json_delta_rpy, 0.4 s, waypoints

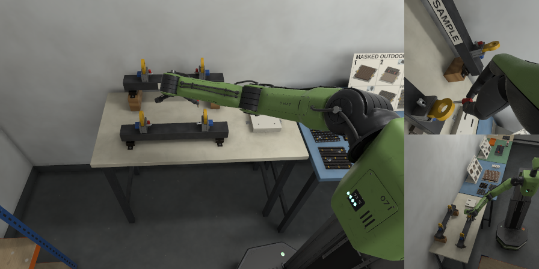R 325 -654 245, -53 7 -84, -15 -99 1, 0, tips 15 35 124, 16 56 126, 7 44 63, -10 42 56. Base. Camera 473 151 1006, -14 -62 -77, -98 19 2

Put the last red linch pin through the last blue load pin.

{"arm": {"position": {"x": -9.9, "y": -2.6, "z": -74.5}, "rotation": {"roll": -0.9, "pitch": -2.9, "yaw": 0.9}, "thumb": {"thumb_x": 1.9, "thumb_y": 16.9, "thumb_z": -6.0}, "index": {"index_x": 3.0, "index_y": -17.7, "index_z": -7.1}, "middle": {"middle_x": -0.1, "middle_y": 0.0, "middle_z": -0.2}, "ring": {"ring_x": 0.0, "ring_y": 0.0, "ring_z": -0.1}}}
